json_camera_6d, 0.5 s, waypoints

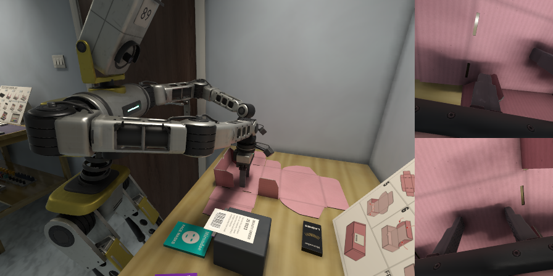R 144 157 796, 1 94 34, -36 32 -88, 70. L 139 87 918, -12 97 21, -34 16 -93, 0. Base. Camera 436, -1 -94 -34
{"right": {"position": [0.144, 0.157, 0.796], "rotation": [0.933, 0.113, -0.341, -0.359, 0.321, -0.876], "gripper": 0.070}, "left": {"position": [0.139, 0.087, 0.918], "rotation": [0.932, 0.180, -0.313, -0.342, 0.164, -0.925], "gripper": 0.000}, "base": [0.000, 0.000, 0.000]}

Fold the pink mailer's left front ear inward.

{"right": {"position": [0.144, 0.172, 0.801], "rotation": [0.934, 0.117, -0.338, -0.358, 0.322, -0.876], "gripper": 0.070}, "left": {"position": [0.115, 0.091, 0.912], "rotation": [0.932, 0.196, -0.305, -0.342, 0.192, -0.920], "gripper": 0.000}, "base": [0.000, 0.000, 0.000]}
